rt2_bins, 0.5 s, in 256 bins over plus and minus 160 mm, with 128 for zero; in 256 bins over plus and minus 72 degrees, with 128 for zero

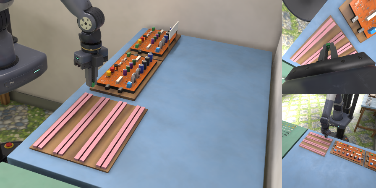R 449 84 99, 0 -1 -100, 24 97 -1, 12. Base. Camera 1107 -740 696, -41 75 -52, 85 52 6

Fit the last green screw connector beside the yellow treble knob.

0 104 200 127 128 128 39 255 128 128 128
